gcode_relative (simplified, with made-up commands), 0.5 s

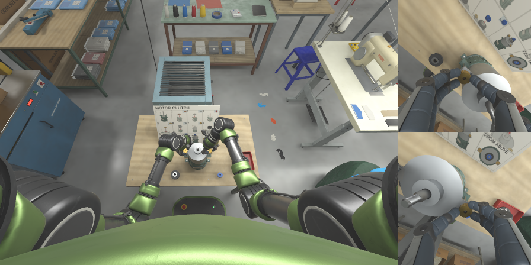R 429 -61 941, 0 -1 -100, 59 -81 1, 16, tips 0 -18 146, 12 15 147, -12 17 147. L 429 80 943, 0 0 -100, 67 -74 0, 16, tips 0 18 146, 12 -15 147, -12 -15 148. Base. Head 0 63. Camera 96 1 1824, 45 0 -89, 0 -100 0

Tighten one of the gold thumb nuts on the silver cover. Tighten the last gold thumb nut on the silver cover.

T1 G91 G1 X1.1 Y-0.3 Z0.2 A0.1 B0.0 C-58.0 S0.5
T1 M100 (thumb) 0.0 20.6 -9.9
T1 M100 (index) 0.0 -12.6 -6.5
T1 M100 (middle) 0.0 -12.7 -6.1
T2 G91 G1 X-1.5 Y-0.5 Z0.0 A0.0 B-0.1 C-57.9 S0.0
T2 M100 (thumb) 0.0 -18.8 -10.4
T2 M100 (index) 0.0 13.7 -5.9
T2 M100 (middle) 0.0 13.4 -7.1
